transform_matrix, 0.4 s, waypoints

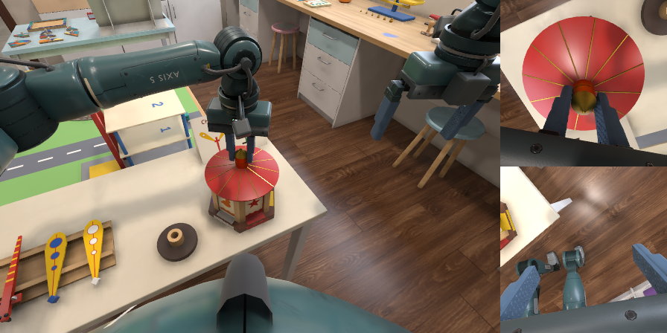R 419 -278 1014, 0 1 -100, 0 -100 -1, 110. L 474 12 910, -1 0 -100, 16 99 0, 27. Base. Camera 109 -1 1263, 68 -1 -73, -2 -100 0
right matrix: 1.000 -0.001 0.005 0.419 -0.001 -1.000 0.008 -0.278 0.005 -0.008 -1.000 1.014; gripper: 0.110
left matrix: -0.987 0.162 -0.008 0.474 0.162 0.987 -0.002 0.012 0.007 -0.004 -1.000 0.910; gripper: 0.027
base: 0.000 0.000 0.000

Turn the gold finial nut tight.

right matrix: 1.000 -0.001 0.004 0.419 -0.001 -1.000 0.008 -0.278 0.004 -0.008 -1.000 1.013
left matrix: -0.987 0.162 -0.009 0.474 0.162 0.987 -0.003 0.012 0.009 -0.004 -1.000 0.909; gripper: 0.047
